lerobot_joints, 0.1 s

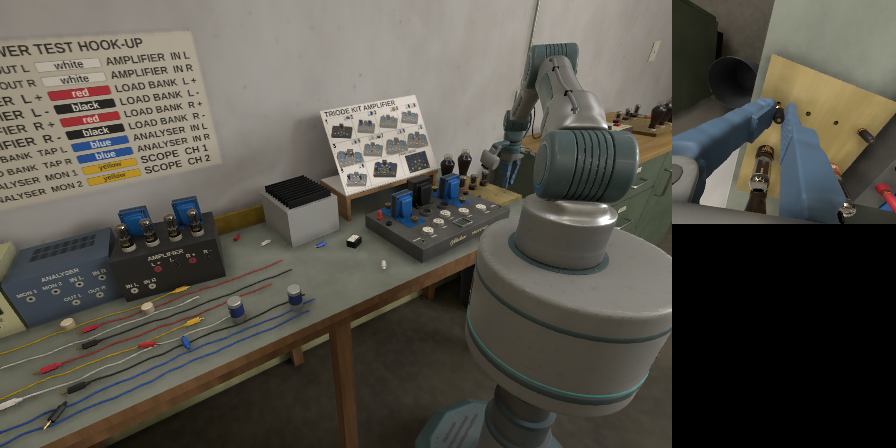R joints 65 66 62 0 51 -50, 328 -645 35, 0 -1 -100, 27 96 0, 12. Torso joints 253. Base. Camera -43 697 589, 61 -62 -49, -74 -67 -7
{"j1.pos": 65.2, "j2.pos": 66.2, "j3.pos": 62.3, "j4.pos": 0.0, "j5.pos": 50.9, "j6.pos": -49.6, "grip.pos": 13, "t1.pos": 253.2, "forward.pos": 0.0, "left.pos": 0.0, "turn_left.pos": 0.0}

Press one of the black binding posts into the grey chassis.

{"j1.pos": 63.8, "j2.pos": 61.0, "j3.pos": 67.8, "j4.pos": -0.1, "j5.pos": 50.7, "j6.pos": -48.2, "grip.pos": 0, "t1.pos": 253.3, "forward.pos": 0.0, "left.pos": 0.0, "turn_left.pos": 0.0}
